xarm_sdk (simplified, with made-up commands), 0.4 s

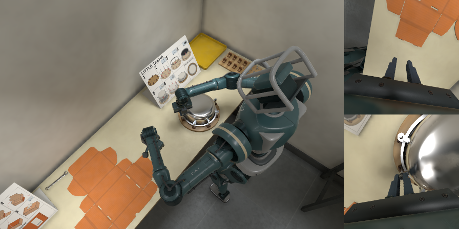R 431 159 103, 0 0 -100, -41 -91 1, 10. L 339 441 166, 0 1 -100, 95 30 0, 26. Base. Camera -118 605 1381, 40 -27 -88, -65 -76 -6
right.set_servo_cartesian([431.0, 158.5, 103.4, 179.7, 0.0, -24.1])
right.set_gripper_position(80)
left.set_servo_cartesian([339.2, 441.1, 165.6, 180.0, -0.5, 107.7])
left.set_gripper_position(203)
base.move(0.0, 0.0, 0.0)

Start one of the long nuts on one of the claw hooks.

right.set_servo_cartesian([430.8, 158.5, 102.6, 180.1, -0.2, -78.9])
right.set_gripper_position(2)
left.set_servo_cartesian([339.3, 441.2, 165.4, 180.0, -0.5, 107.7])
base.move(0.0, 0.1, 0.0)
